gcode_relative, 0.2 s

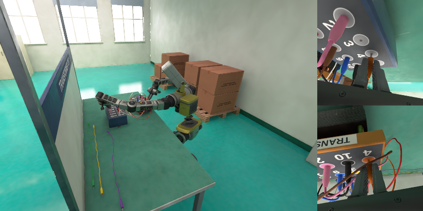R 322 165 155, 0 66 -75, -100 0 0, 10. L 493 528 134, 29 -49 -82, 87 50 1, 10. Base. Camera -777 1205 858, 60 -66 -46, -73 -68 2

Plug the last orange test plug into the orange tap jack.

T1 G91 G1 X-0.7 Y-1.8 Z-6.3 A-0.6 B0.0 C0.0 S0.0
T2 G91 G1 X-0.4 Y1.3 Z-6.8 A0.4 B0.1 C0.0 S0.0
